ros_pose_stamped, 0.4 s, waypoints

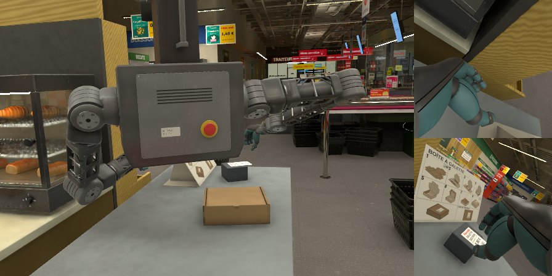R 493 -429 1028, 44 9 -89, 87 19 45, 31, tips 15 24 124, 21 70 125, 4 70 126, -12 71 122. L 597 25 987, 83 -42 -38, -22 -86 47, 52, tips 15 -13 125, 21 -80 126, 3 -81 125, -13 -81 121. Base. Camera -968 198 1344, 95 -27 -17, -28 -96 -4
right_pose: {position: {x: 0.4926, y: -0.4290, z: 1.0283}, orientation: {x: 0.611, y: 0.758, z: 0.178, w: 0.144}}
right_gripper: {position: 0.0312}
right_thumb: {thumb_x: 0.0151, thumb_y: 0.0236, thumb_z: 0.1239}
right_index: {index_x: 0.0209, index_y: 0.0700, index_z: 0.1249}
right_middle: {middle_x: 0.0039, middle_y: 0.0697, middle_z: 0.1258}
right_ring: {ring_x: -0.0123, ring_y: 0.0706, ring_z: 0.1218}
left_pose: {position: {x: 0.5967, y: 0.0246, z: 0.9871}, orientation: {x: 0.830, y: 0.026, z: 0.489, w: 0.266}}
left_gripper: {position: 0.0518}
left_thumb: {thumb_x: 0.0145, thumb_y: -0.0134, thumb_z: 0.1246}
left_index: {index_x: 0.0214, index_y: -0.0799, index_z: 0.1256}
left_middle: {middle_x: 0.0035, middle_y: -0.0805, middle_z: 0.1255}
left_ring: {ring_x: -0.0128, ring_y: -0.0812, ring_z: 0.1212}
base: {forward: 0.0000, left: 0.0000, turn_left: 0.000}

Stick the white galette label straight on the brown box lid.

right_pose: {position: {x: 0.5913, y: -0.4535, z: 1.0267}, orientation: {x: 0.476, y: 0.800, z: 0.315, w: 0.184}}
right_gripper: {position: 0.0314}
right_thumb: {thumb_x: 0.0152, thumb_y: 0.0233, thumb_z: 0.1240}
right_index: {index_x: 0.0209, index_y: 0.0702, index_z: 0.1249}
right_middle: {middle_x: 0.0039, middle_y: 0.0696, middle_z: 0.1258}
left_pose: {position: {x: 0.5968, y: 0.0246, z: 0.9872}, orientation: {x: 0.830, y: 0.026, z: 0.489, w: 0.267}}
left_gripper: {position: 0.0519}
left_thumb: {thumb_x: 0.0146, thumb_y: -0.0126, thumb_z: 0.1244}
left_index: {index_x: 0.0214, index_y: -0.0800, index_z: 0.1256}
left_ring: {ring_x: -0.0127, ring_y: -0.0808, ring_z: 0.1212}
base: {forward: 0.0001, left: 0.0000, turn_left: 0.000}
